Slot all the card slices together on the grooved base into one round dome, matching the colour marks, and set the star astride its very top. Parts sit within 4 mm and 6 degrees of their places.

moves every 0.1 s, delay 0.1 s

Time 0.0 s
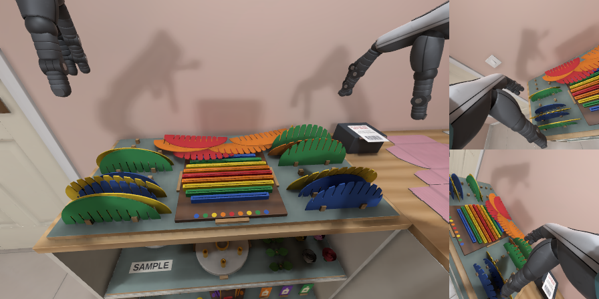C535 R567527325500600500458500591096t515488623i521606624m504606625e625529281 L452514311500600500543500410096t515512623i521394624m504394625e414493241 E475535

hold
R500499500 L500499500
R500495499e501495498 L500495499e500500502
R500491499e502489495 L501490499e500499504
R501487499e503483493 L501487498e501495503
R501483499e503479491 L501483499e502491502
R500480499e504474490 L500480499e504487501
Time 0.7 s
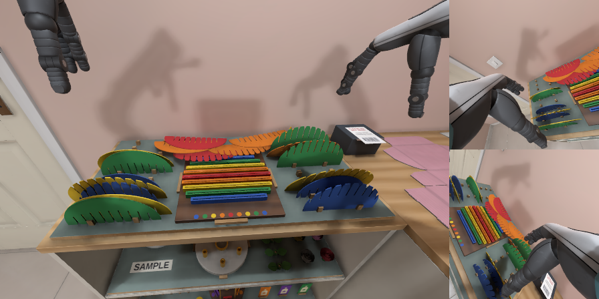C535 R566527326500600500458500591096t515488623i521606624m504606625e624528281 L451513312500600500542500409096t515512623i521394624m504394625e413495243 E475535

R500477499501500500500e504469488 L500477499501500500500e505484500
R500474499e503466487 L500473499e507483499
R500473500e502466487 L500473500e508483500
R500477500e502469490 L500477501e507484499
R500479500e502472491 L500480501e506483498
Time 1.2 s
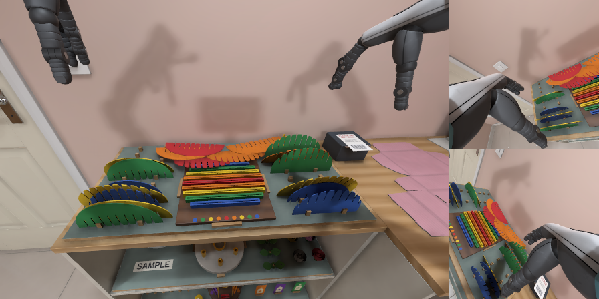C535 R564526331500600501458499591096t515488623i521606624m504606625e623522280 L449512317500600501543501410096t515512623i521394624m504394625e414498249 E475535

R500481500e502475492 L500481500e505484498
R500480500e502474492 L500480500e505484498
R500479500e502472491 L500479500e506483498
R500479500e501473492 L500480499e506483498
R500483500e501477494 L500483500e505485498
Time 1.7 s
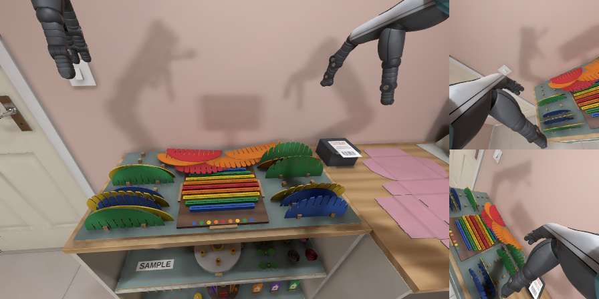C535 R562526336500600501458499591096t515488623i521606624m504606625e622518280 L447512322500600501543501410096t515512623i521394624m504394625e415500252 E475535

R500484501e502479494 L500484501e504485499
R500481501e501475494 L500481500e505483499
R500479500e501473493 L500479499e505482498
R500480499e501474493 L500481500e505483498
R500481500e501475494 L500481501e505483499
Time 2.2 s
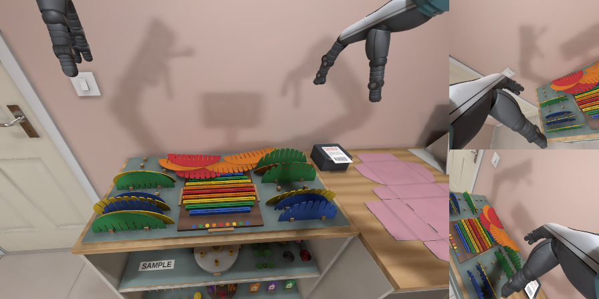C535 R560526340500600501458499591096t515488623i521606624m504606625e620515281 L445512326500600501543501410096t515512623i521394624m504394625e415502255 E475535

R500480501e500473494 L500479501e506482499
R500479501e500473495 L500479500e506481498
R500480500e500475495 L500481500e505483498
R499481500e500477496 L500482500e505483499
R500482500e500477496 L500482501e505484499
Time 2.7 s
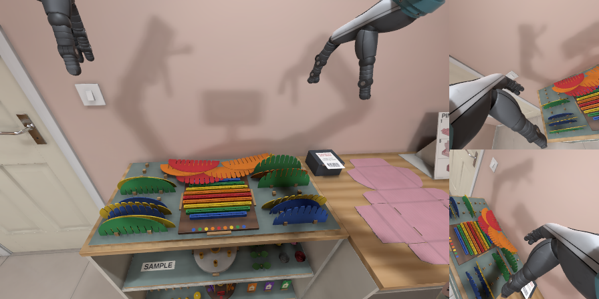C535 R558526344500600501458499591096t515488623i521606624m504606625e618512281 L443512330500600501543501410096t515512623i521394624m504394625e417504258 E475535

R500482500e500477496 L500482501e505484499
R500482500e500477497 L500482500e504484499
R500481501e500476497 L499481500e504483499
R500479501e499475497 L499479500e506482500
R500481500e499477497 L500481500e505483500
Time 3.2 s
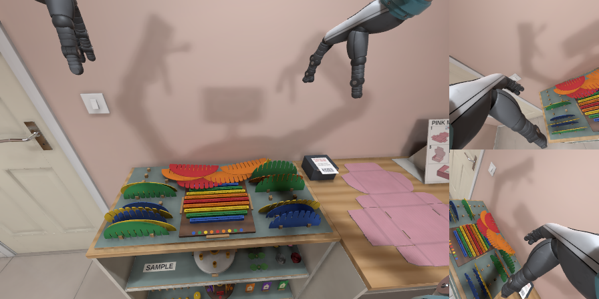C535 R557527347500600501458499591096t515488623i521606624m504606625e617510282 L442513333500600501543501410096t515512623i521394624m504394625e417506260 E475535

R500483500e500478497 L500483501e504484500
R500481501e500476497 L500481501e505483500
R500479501e499475498 L500480501500500500500e506482500
R499480500499500500500e499477498 L500481500e505483500
R499482500e499478498 L499482500e504485501
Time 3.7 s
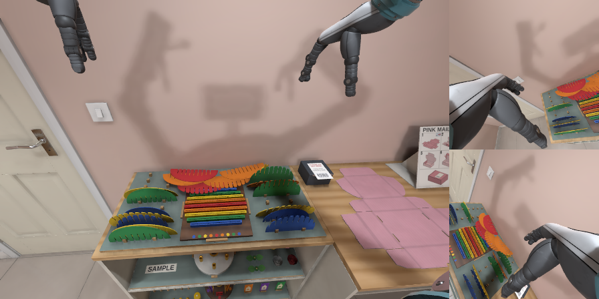C535 R555527350500600501458499591096t515488623i521606624m504606625e615508283 L440513336500600501543501410096t515512623i521394624m504394625e419507263 E475535

R500484500e500479498 L500484501e504486501
R500486501e502482498 L500487501e502488502
R500489501e502485499 L500489500e501491502
R500494500e501491499 L499494500499500500500e502496503
R499498500 Le502499502
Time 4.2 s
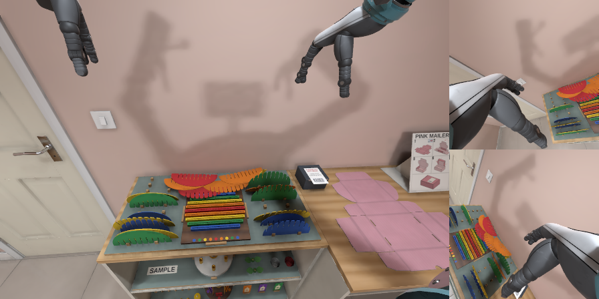C535 R554529352500600500458500591096t515488623i521606624m504606625e614507284 L439515338500600501543501410096t515512623i521394624m504394625e419510265 E475535

L500500501
hold
hold
hold
hold
L499501501500501500500
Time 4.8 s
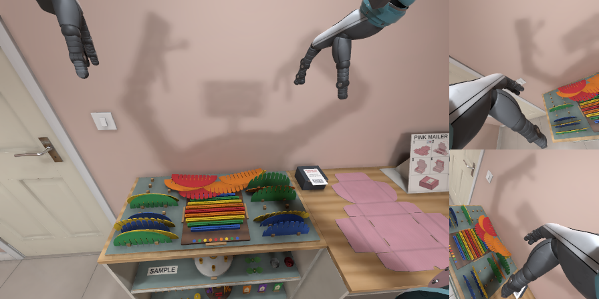C535 R554529352500600500458500591096t515488623i521606624m504606625e614507285 L439516338500600500543500410096t515512623i521394624m504394625e420511266 E475535

L497506502500502499500
L495512503499504498500
L492518504499506496500
L490525506498508495500e486524504
L487531507498509494500
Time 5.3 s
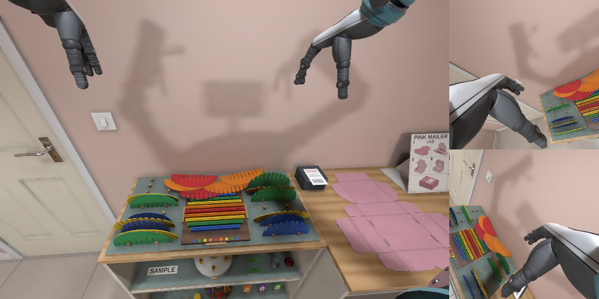C535 R554529352500600500458500591096t515488623i521606624m504606625e614507284 L437522340504600499536497407096t515512623i521394624m504394625e416515266 E475535

L485536506499510494500
L482541504500510493500
L479545502500511492500e476543494
L477549500501511492500e477548492
L475552497502511493500e476551485
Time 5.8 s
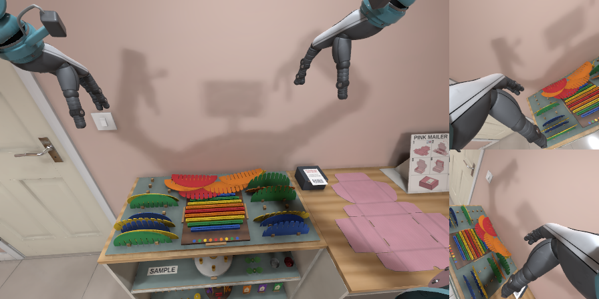C535 R554529352500600500458500591096t515488623i521606624m504606625e614508285 L428543342516599495517493402096t515512623i521394624m504394625e405534266 E475535

L474555493503510493500e476552479
L473556488504509494500e478552474
L472556483505507495500e480552468
L471555478505506496500e482549463
L471554474506506498500e484545458
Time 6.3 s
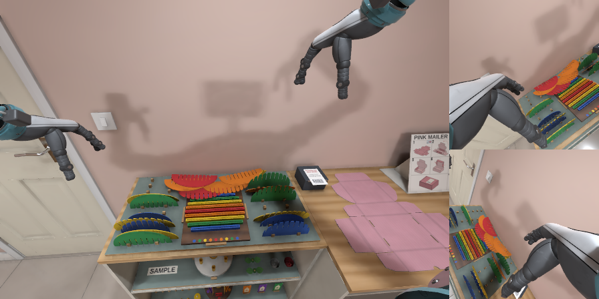C535 R554529352500600500458500591096t515488623i521606624m504606625e614507284 L414572336526597499500499400096t515512623i521394624m504394625e393561254 E475535

L472552470506505500500e487541454
L473548466505504502500e489535452
L475543464505504504500e491528451
L479538463505504505500e493522451
L482534463504504506500e495516453
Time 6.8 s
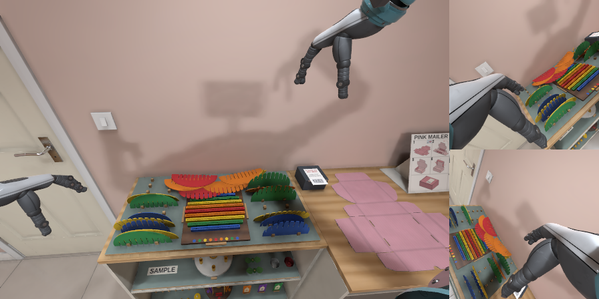C535 R554529352500600500458500591096t515488623i521606624m504606625e614507284 L400598320523597508491510401096t515512623i521394624m504394625e386582229 E475535

L485529465503504507500e497510456
L487524467503505508500e497505460
L490519470502505507500e498502464
L493516473501504507500e498500469
L495512477501504506500e498498473
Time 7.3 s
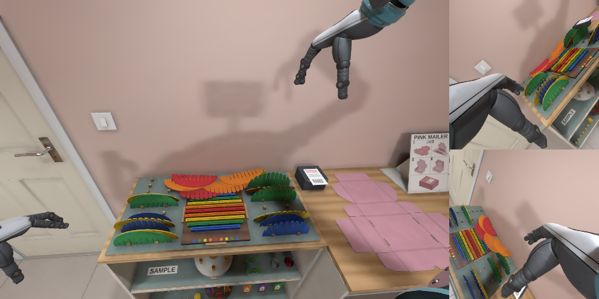C535 R554529352500600500458500591096t515488623i521606624m504606625e614507285 L392611302511599512482514403096t515512623i521394624m504394625e384587206 E475535

L497509481501504505500e499497478
L498506485501503504500
L499504489500503503500
L499503494500502502500
L500501498
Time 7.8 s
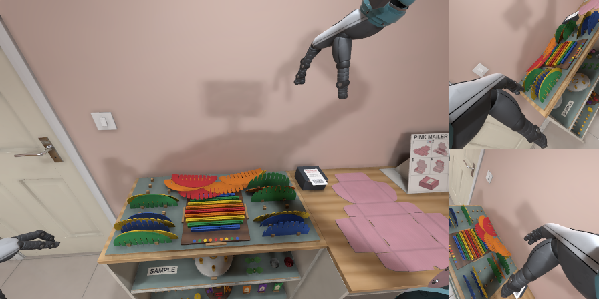C535 R554529352500600500458500591096t515488623i521606624m504606625e614507285 L390615294504599513474514404096t515512623i521394624m504394625e383585195 E475535

hold
L500500500
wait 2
R501502501
R504507504500499500500
R508515508500498501500
R512526512500497501500
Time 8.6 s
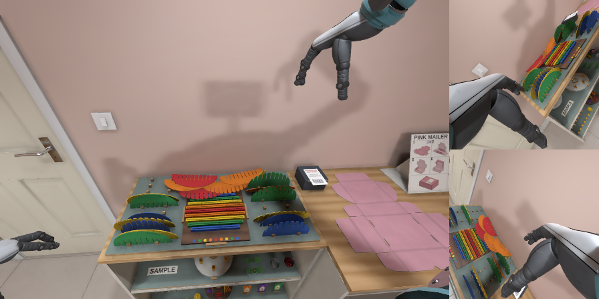C535 R555531353500600500457500590096t515488623i521606624m504606625e615508285 L391615293504599514474514404096t515512623i521394624m504394625e383585195 E475535

R514536515500496501500
R513546517499494501500
R510556517499492501500
R504564515500490500500
R495570511501488501500
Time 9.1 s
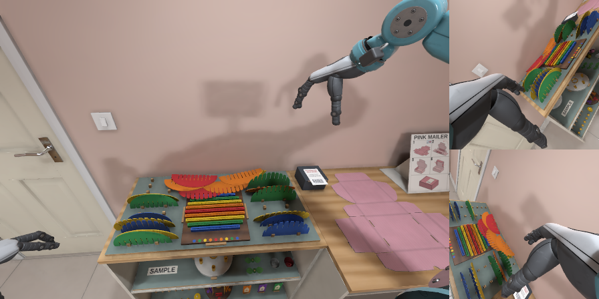C535 R561552360498600498449500586096t515488623i521606624m504606625e620527290 L391615293504599514474514404096t515512623i521394624m504394625e383585195 E475535

R486573507501486501500e497557511
R476573503501484501500e492553510
R466569498502484502500e487554509
R458563493503484503500e483557506
R455556488503484503500e480551505
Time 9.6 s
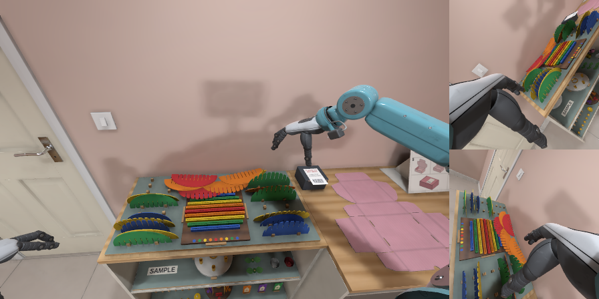C535 R551589363496600499428497569096t515488623i521606624m504606625e618557295 L391615293504599514474514404096t515512623i521394624m504394625e383585194 E475535

R454546486504484503500e479543504
R456536486504486504500e479536502
R461527486504488504500e481529501
R469519488504491503500e485522500
R480512492502494502500
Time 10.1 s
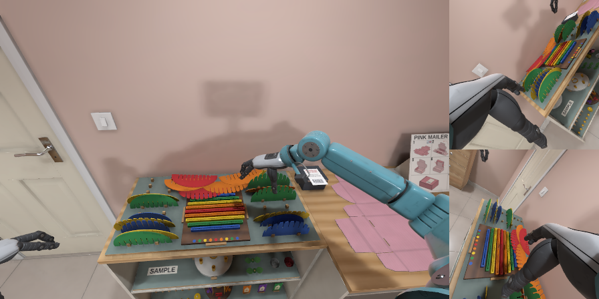C535 R528612357489599504413488547096t515488623i521606624m504606625e607579297 L391615293504599514474514404096t515512623i521394624m504394625e383585194 E475535

R490505496501497501500
hold
hold
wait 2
B501500499
B507499491
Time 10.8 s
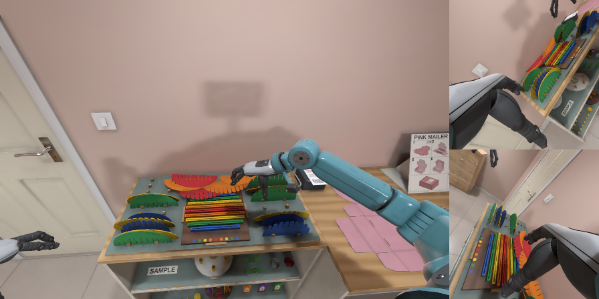C535 R522615355487599506410486542096t515488623i521606624m504606625e604583297 L391615293504599514474514404096t515512623i521394624m504394625e383585194 E475535

B517498476
B529497459
B539495446
B545494438
B547493435
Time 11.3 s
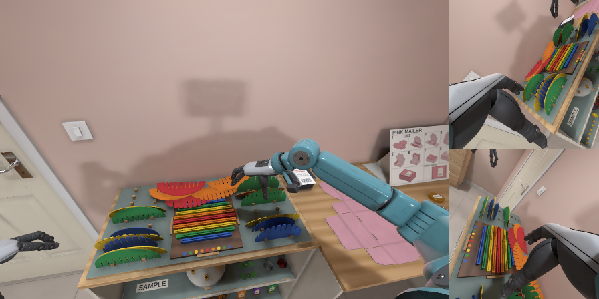C535 R522615355487599506410486542096t515488623i521606624m504606625e604583297 L391615294504599514474514404096t515512623i521394624m504394625e383585195 E475535

B546493436
B541494443
B532496454
B521497469
B510499486
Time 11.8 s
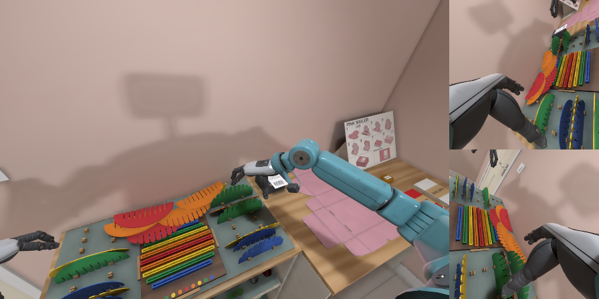C535 R522615354487599506410486542096t515488623i521606624m504606625e604583296 L391615293504599513474514404096t515512623i521394624m504394625e384585194 E475535

hold
hold
hold
hold
hold
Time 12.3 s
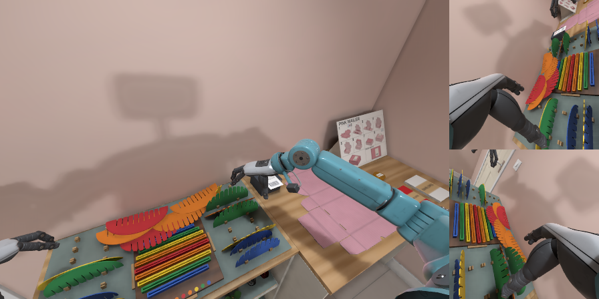C535 R522615355487599506410486542096t515488623i521606624m504606625e604583297 L391615293504599514474514404096t515512623i521394624m504394625e383585195 E475535

hold
hold
E506504
E527518
E557538
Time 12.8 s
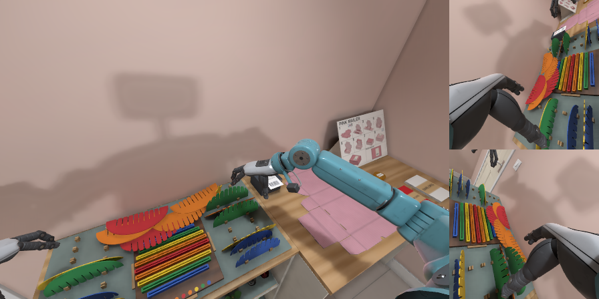C535 R523615354487599506410486542096t515488623i521606624m504606625e604583297 L391615294504599514474514405096t515512623i521394624m504394625e383585195 E475535

E581554
E587558
E570547
hold
hold
